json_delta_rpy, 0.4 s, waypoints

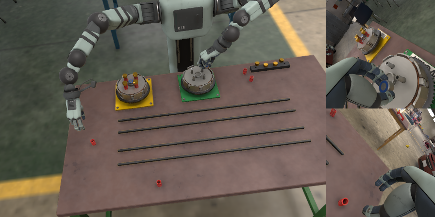R 624 -520 157, 0 0 -100, 100 -6 0, 40, tips 13 13 105, 20 65 105, 5 65 105, -9 34 56. L 359 48 133, -1 0 -100, 0 100 0, 19, tips 13 -24 104, 19 -55 105, 5 -56 105, -8 -36 47. Base. Camera 1333 -176 1052, -63 -1 -78, 10 99 -9

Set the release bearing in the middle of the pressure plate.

{"right": {"rotation": {"roll": -0.3, "pitch": 0.3, "yaw": 0.3}, "thumb": {"thumb_x": 0.1, "thumb_y": -0.2, "thumb_z": 0.0}, "index": {"index_x": -0.1, "index_y": -0.8, "index_z": 0.0}, "middle": {"middle_x": 0.7, "middle_y": 0.0, "middle_z": 0.0}, "ring": {"ring_x": 0.0, "ring_y": 0.0, "ring_z": -0.8}}, "left": {"position": {"x": 2.0, "y": -40.4, "z": -12.0}, "rotation": {"roll": -0.5, "pitch": -0.1, "yaw": -0.2}, "grip": 0.05, "thumb": {"thumb_x": 1.3, "thumb_y": -11.6, "thumb_z": -3.4}, "index": {"index_x": -0.8, "index_y": 5.4, "index_z": -1.5}, "middle": {"middle_x": -0.2, "middle_y": 5.1, "middle_z": -1.7}, "ring": {"ring_x": 0.0, "ring_y": 0.8, "ring_z": 0.7}}, "base": {"forward": 0.3, "left": -0.2, "turn_left": 0.0}}
